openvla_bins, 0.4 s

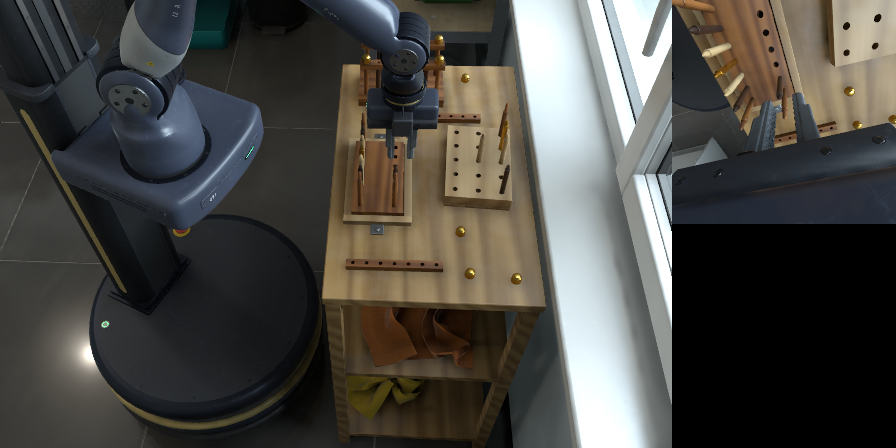R 110 -126 1151, 5 60 80, 100 2 -7, 22. Base. Camera 992, -4 -60 -80

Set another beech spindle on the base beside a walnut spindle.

189 104 140 128 128 128 50 128 128 128
